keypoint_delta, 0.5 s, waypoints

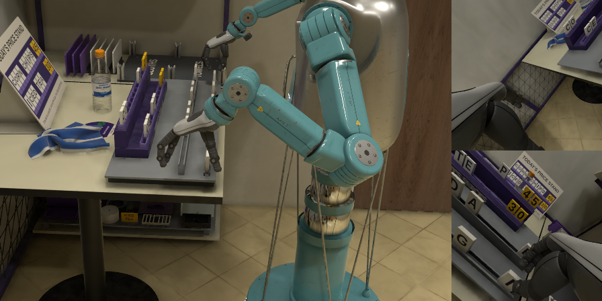R -9 739 2132, -6 100 0, -100 -6 2, 23, tips 15 28 125, 24 66 126, 7 66 125. L -49 625 1164, 0 100 0, 98 0 -22, 96, tips 15 12 123, 21 -106 124, 4 -106 125. Base. Camera 1599, 2 45 89, 100 -4 0

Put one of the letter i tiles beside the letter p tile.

R500525501483499499515501499t500509500i500490500m500493500 L500500500 B500500500
